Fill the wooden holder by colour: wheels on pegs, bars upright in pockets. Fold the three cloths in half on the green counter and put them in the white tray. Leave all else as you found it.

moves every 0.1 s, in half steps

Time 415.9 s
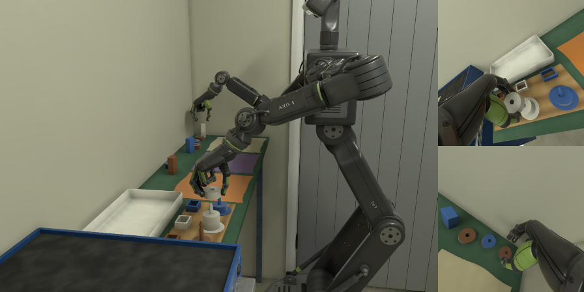C516 R474604727500600500402500519042t515518625i524576625m507575625r490540566l479539559e562592709 L490607499500600500600500499041t515484624i524427625m506428625r489457556l478458551e581529475

hold
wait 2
L500500500
L498504500
L496506498
L496508498
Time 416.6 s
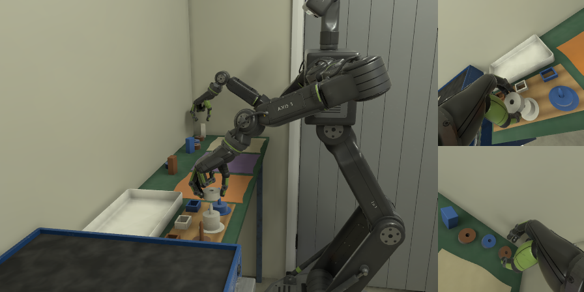C516 R474604727500600500402500519042t515518625i524576625m507575625r490540566l479539559e562592709 L489608499500600500600500499041t515484624i524427625m506428625r489457556l478458551e580529475

L500508498
L502508500
L502508502
L502510502
L502510500
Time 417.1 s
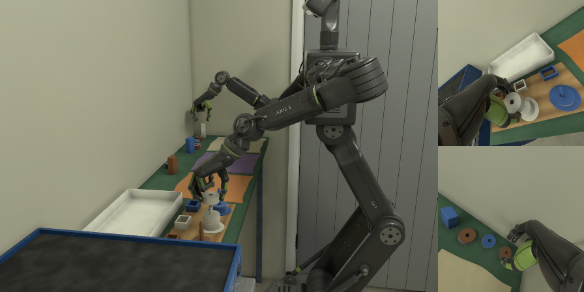C516 R474604727500600500402500519042t515518625i524576625m507575625r490540566l479539559e562592709 L489612499500600500600500499041t515484624i524427625m506428625r489457556l478458551e578530475

L502508500
L502508500
L502508502
L504508502
L504510502
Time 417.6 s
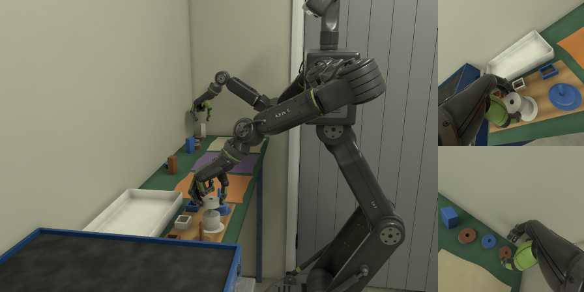C516 R474604727500600500402500519042t515518625i524576625m507575625r490540566l479539559e562592709 L489615499500600500600500499041t515484624i524427625m506428625r489457556l478458551e577531475

L502510502
L502508502
L502508500
L502508500
L502506502
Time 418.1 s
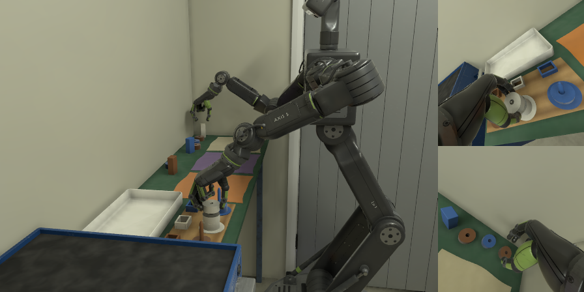C516 R474604727500600500402500519042t515518625i524576625m507575625r490540566l479539559e562592709 L489618499500600500600500499041t515484624i524427625m506428625r489457556l478458551e576532475

hold
hold
Lt501488498i499505499
Lt501494500i499502500m500503499
Lt500501500i500499500m500499500
Lt500502500i500497500m500497500
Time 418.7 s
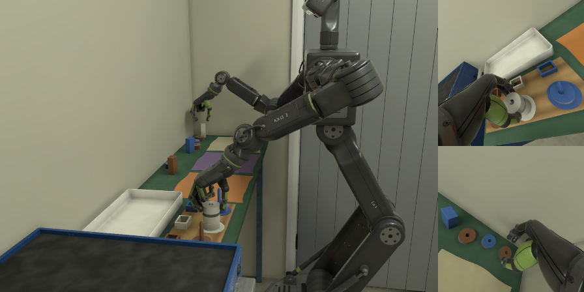C516 R474604727500600500402500519042t515518625i524576625m507575625r490540566l479539559e562592709 L489618499500600500600500499044t515485625i524426625m506427625r489457556l478458551e576532475

Lt500504500i501495500m500495500
Lt500511500i500488500m500486500r500502502l500501501
Lt500508500m500489500r500502506l501502506
Lt500504500r500500505l500501504
Lr500500503l500501503
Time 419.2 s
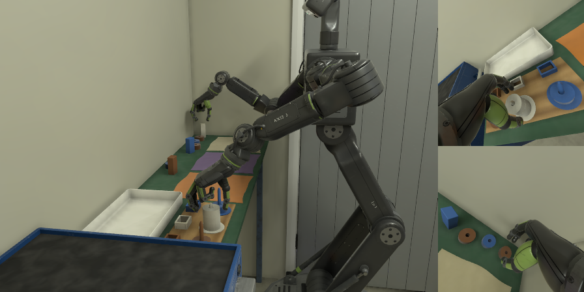C516 R474604727500600500402500519042t515518625i524576625m507575625r490540566l479539559e562592709 L489618499500600500600500499065t515494625i524414625m506414625r490459561l478460555e576532475

Lr500500502l501501503
hold
Lr500499503l501501503
Lr500500502
Lr500500502l500500502
R502498504502498500500 L502490500
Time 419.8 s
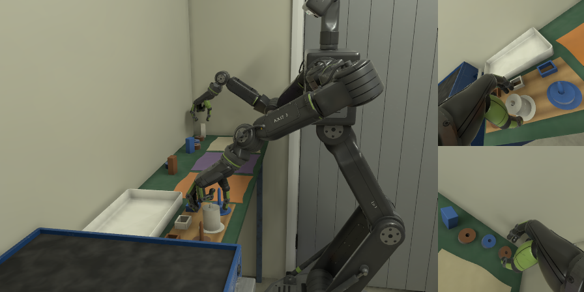C516 R474604727500600500402500519042t515518625i524576625m507575625r490540566l479539559e562592709 L489618499500600500600500499064t515493625i524414625m506414625r490459565l479461559e576532475

R503500510504496500500 L502482500r500501501
R503500516508494501500 L502470500r500501501
R504502522512490499500 L504458500
R504502528516488499500 L506446498
R503502532520486500500 L506438496
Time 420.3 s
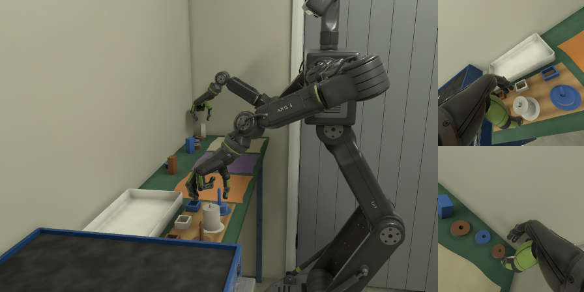C516 R474605733500599511401499511042t515518625i524576625m507575625r490540566l479539559e564590711 L489608498500600500600500499064t515493625i524414625m506414625r490460566l478461560e579529475

R505506535520486500500 L506434494e526492502
R505508535522486500500 L507434492
R503510534522486500500 L507434489
R501510534520484500500 L509436487
R501510534520484500500 L509436485
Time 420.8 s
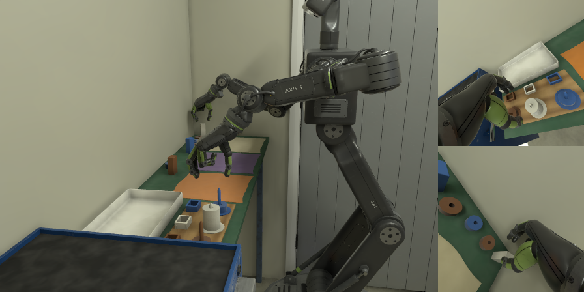C516 R474607743498595530400499496042t515518625i524576625m507575625r490540566l479539559e567589715 L490591495500600500600500499064t515493625i524414625m506414625r490460566l478461560e587526476

R501512532522486500500 L509436483
R504514530518488499500 L509442483
R502512526512492501500 L509450485
R502510520506496500500 L509462489
R501506514504498500500 L507472491
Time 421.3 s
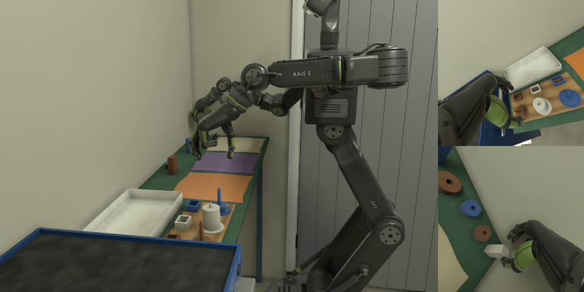C516 R474610750495591541401500489042t515518625i524576625m507575625r490540566l479539559e569588717 L492578491499600500600501499064t515493625i524414625m506414625r490460566l478461560e591524477

R501502508 L505482492
R502500504
hold
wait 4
R504498504
hold
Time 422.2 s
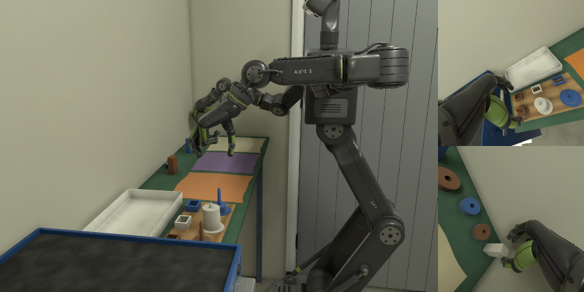C516 R474611751495591542401500488042t515518625i524576625m507575625r490540566l479539559e569588717 L492577490500600500600500499064t515493625i524414625m506414625r490460566l478461560e592524477

R502498502
hold
hold
R502508506
R501518512
R499524512
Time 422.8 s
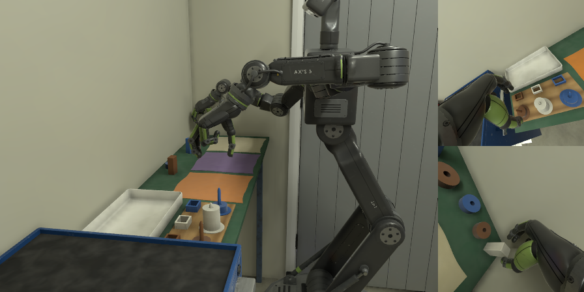C516 R474614753495591542401500488042t515518625i524576625m507575625r490540566l479539559e569588717 L492577490500600500600500499064t515493625i524414625m506414625r490460566l478461560e592524477

R499524512
R499524510
R501524510
R501524508
R502522506
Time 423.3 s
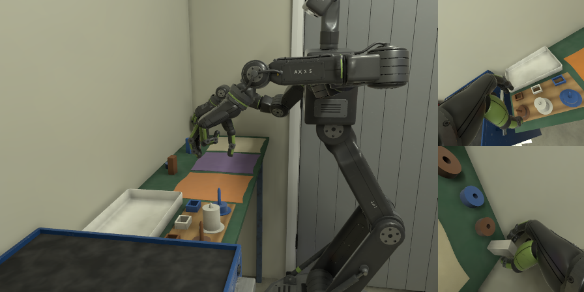C516 R473621755495591542401500488042t515518625i524576625m507575625r490540566l479539559e569589716 L492577490500600500600500499064t515493625i524414625m506414625r490460566l478461560e592524477

R502514504
hold
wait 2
Rt500506500i500495500m500495500
hold
Rt500506500i500495500m500495500
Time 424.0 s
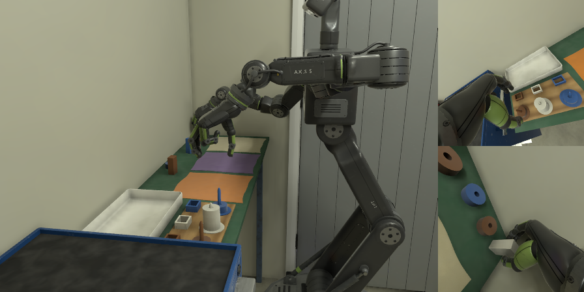C516 R473622755495591542401500488034t515522625i524572626m506572625r490540566l479539559e569589715 L492577490500600500600500499064t515493625i524414625m506414625r490460566l478461560e592524477

Rt500505500i500495500m500495500
Rt500505500i500495500m500495500
Rt500505500i500495500m500495500
Rt500505500i500494500m500495500
Rt499500500i500494500m500494500
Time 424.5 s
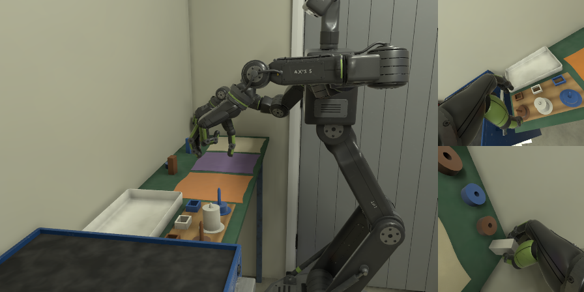C516 R473622755495591542401500488022t515528625i524565626m506565626r490540566l479539559e569589715 L492577490500600500600500499064t515493625i524414625m506414625r490460566l478461560e592524477

Rt500504499i500498499m500498499
Rt501512497i499497499m500497498r500500498l500500499
Rt502520494i499495498m499495497r500500497l500500497
Rt502520494i499493498m499493497
Ri499491497m499491496r500500497
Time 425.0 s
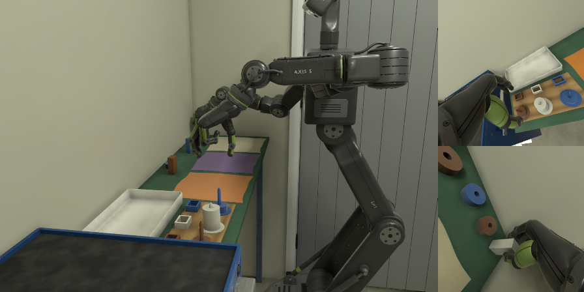C516 R473622755495591542401500488020t515530624i524565626m506565625r490540564l479539557e569589715 L492577490500600500600500499064t515493625i524414625m506414625r490460566l478461560e592524477

Ri499490497r500500497l501501498
Rm500491497l501501498
Rr500500497l501501498
Rr500500497l500500498
Re501494508
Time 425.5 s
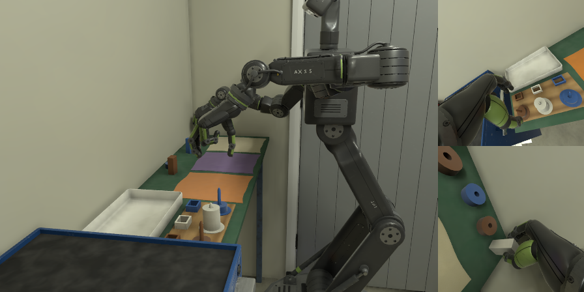C516 R473622755495591542401500488020t515530624i524564625m506564625r491540560l479540554e569589715 L492577490500600500600500499064t515493625i524414625m506414625r490460566l478461560e592524477

R500498500r500501497l500500498e508482523
Re513470533
Re515464535
Rr499501499l500501499e513462533
Re510462531
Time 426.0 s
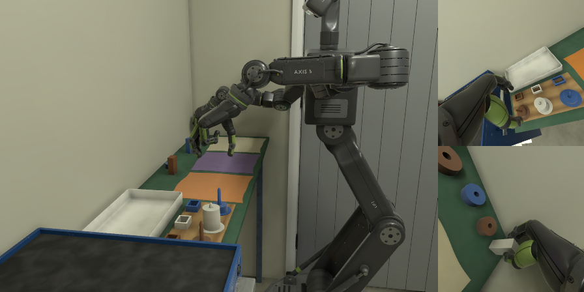C516 R473622755495590542401500488020t515530624i524564625m506564625r490541557l479541552e572582723 L492577490500600500600500499064t515493625i524414625m506414625r490460566l478461560e592524477

R502498498e508462527
Rr500502499l500501499e506460525
Re504460522
Re502462520
R502500500498498500500e501462518
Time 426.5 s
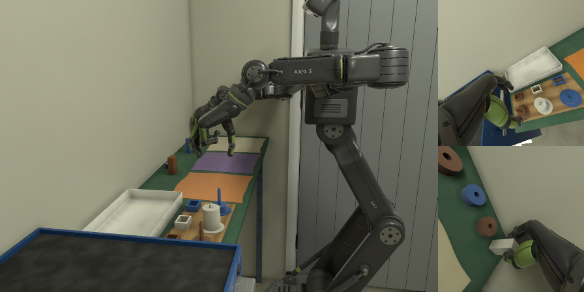C516 R473622755495590542401500489020t515530624i524564625m506564625r490543556l478542551e574571729 L492577490500600500600500499064t515493625i524414625m506414625r490460566l478461560e592524477

Re497462516
Re497468512
Re495464512
Re495466510
Re495468508
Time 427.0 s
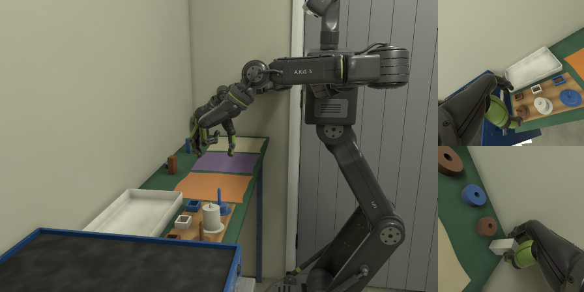C516 R473622755495591542401500488020t515529624i524564625m506564625r490543556l478542551e573562733 L492577490500600500600500499064t515493625i524414625m506414625r490460566l478461560e592524477

Re491466507
Re492468505
Re494472504
Re490468503
Re492468501
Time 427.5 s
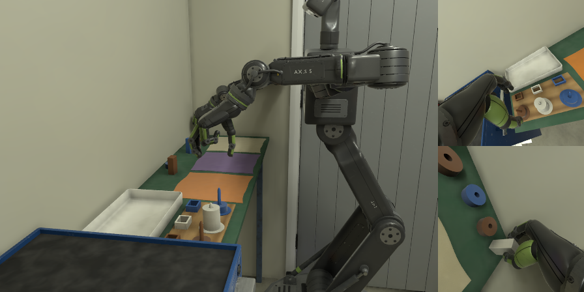C516 R473622756494591542401500488020t515529624i524564625m506564625r490543556l478542551e570553734 L492577490500600500600500499064t515493625i524414625m506414625r490460566l478461560e592524477

R504498500e490472501 Le498504500
R504488498e496478502
R504472496
R504452496
R505438490
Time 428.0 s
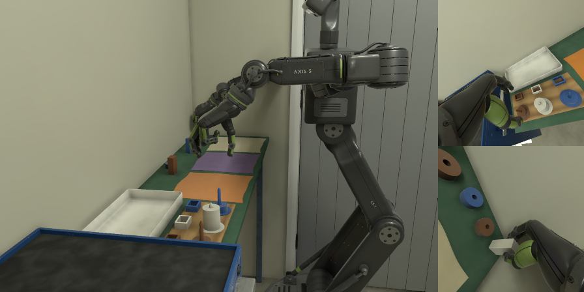C516 R473617755495591542401500488020t515529624i524564625m506564625r490543556l478542551e571547735 L492577491500600500600500499064t515493625i524414625m506414625r490460566l478461560e592524477

R502496500
hold
hold
hold
hold
hold
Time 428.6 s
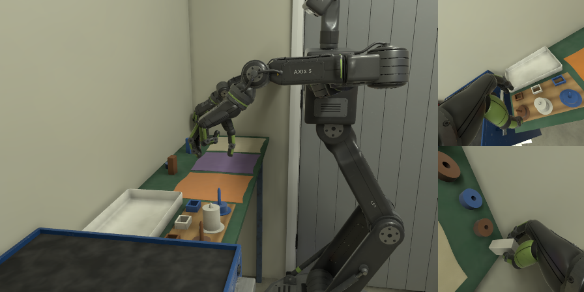C516 R473617755495591541401500488020t515529624i524564625m506564625r490543556l478542551e571547735 L492577490500600500600500499064t515493625i524414625m506414625r490460566l478461560e592524477

R504494502
R504494504 B500502500
R505494508 B501505500
R507496513 B501507500
R507496515 B501509500
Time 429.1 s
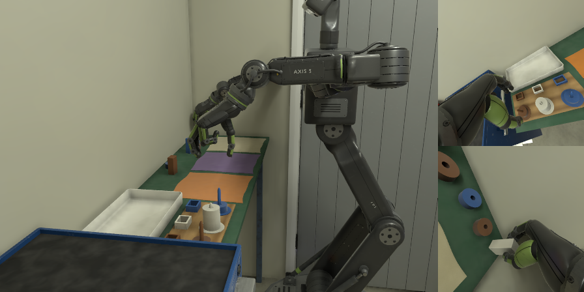C516 R473616755495591541401500488020t515529624i524564625m506564625r490543556l478542551e571547734 L492577489500600500600500499064t515493625i524414625m506414625r490460566l478461560e591524475

R507496519 B501511500
R510496523 B501513500
R510496525 B501514500
R512498527 B502515500
R510496527 B502515500
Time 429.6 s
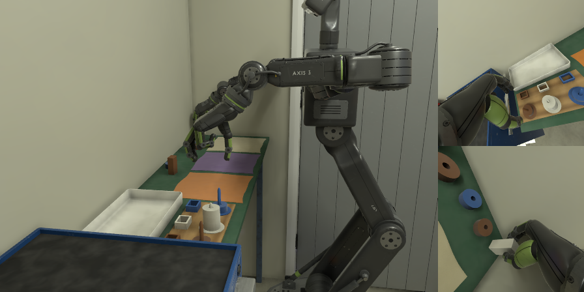C516 R474616755495591542401500488020t515529624i524564625m506564625r490543556l478542551e570547728 L490577482499600500600501499064t515493625i524414625m506414625r490460566l478461560e589524469

R510498529 B502516500
R510498529 B502516500
R512498527 B502515499
R512496527 B501514499
R510496525 B501513500
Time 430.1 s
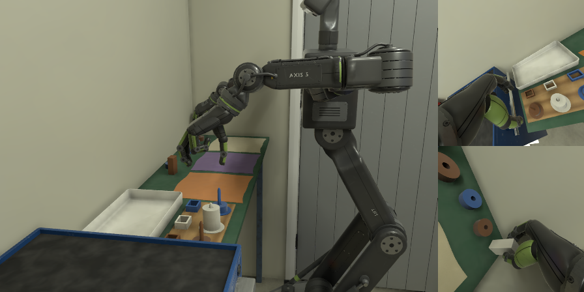C516 R474616755495591542401500488020t515529624i524564625m506564625r490543556l478542551e569548720 L487577474500600500600500499064t515493625i524414625m506414625r490460566l478461560e587524461

R510498525 B501513500
R508498521 B501511500
R505498514 B501509500
R505498512 B501507500
R505500510 B501505500
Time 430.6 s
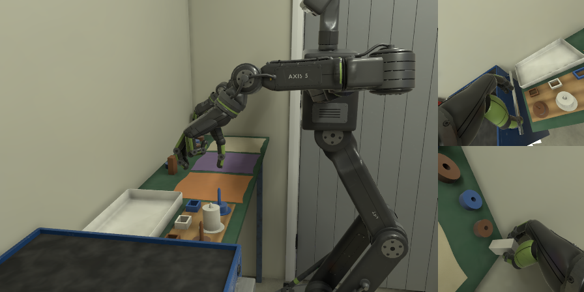C516 R474616755495591542401500488020t515529624i524564625m506564625r490543556l478542551e567549714 L485577469500600500600500499064t515493625i524414625m506414625r490460566l478461560e585524455

hold
hold
hold
R504480500
R502464496
